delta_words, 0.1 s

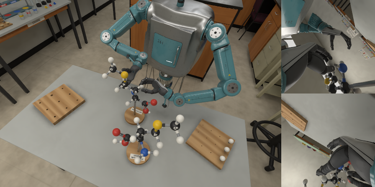R -78 615 630, -50 -43 -75, -10 89 -44, 88, tips 15 -4 125, 24 98 126, 7 99 126. L 42 603 553, -93 -20 -31, 24 30 -92, 22, tips 14 -27 124, 24 -64 126, 6 -65 126. Base. Camera 779, 4 77 64, 100 -5 0

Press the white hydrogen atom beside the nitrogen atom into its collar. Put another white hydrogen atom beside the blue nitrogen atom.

R left 20 up 4 away 7 tipnear 2 ccw 1 tipleft 5 close 1t500500500i500500500m500500500 L right 0 open 7t500505500i500495500m500495500 B500500500
